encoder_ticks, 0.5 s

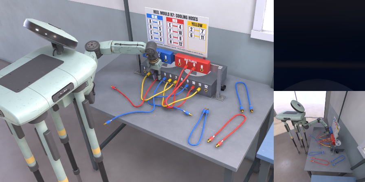R joints -37 102 90 102 -92 -84 -66, 757 -126 63, 19 1 -98, 1 -100 -1, 16. Torso joints 615. Base. Camera -596 -1095 1210, 61 52 -60, 59 -80 -11
1627,3213,3067,3213,1003,1097,1292,16,615,0,0,2048

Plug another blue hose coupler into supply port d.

1624,3215,3057,3213,997,1091,1294,30,615,0,0,2048
